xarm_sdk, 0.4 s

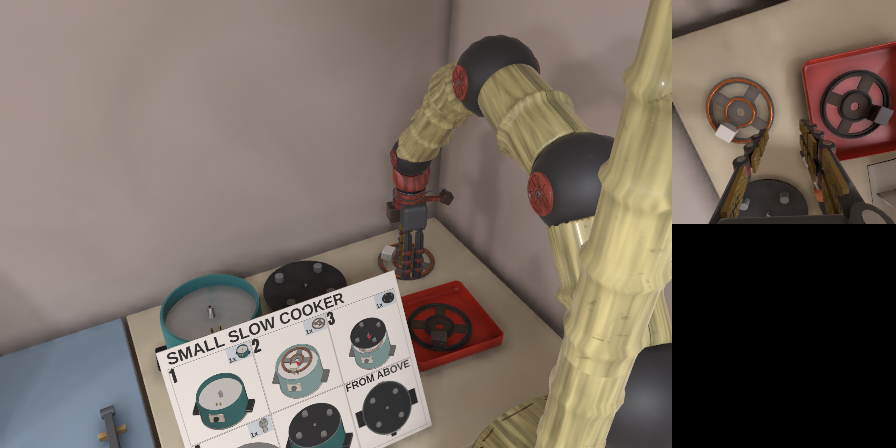R 692 -175 75, -1 0 -100, -96 29 1, 50. Base. Camera -181 456 976, 71 -37 -59, -48 -87 -4
arm.set_servo_cartesian([691.8, -174.9, 74.9, 179.6, 0.1, -107.0])
arm.set_gripper_position(324)
base.move(0.0, 0.0, 0.0)

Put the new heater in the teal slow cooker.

arm.set_servo_cartesian([781.3, -195.4, 67.3, 180.1, 0.1, -138.0])
base.move(0.1, 0.0, 0.0)
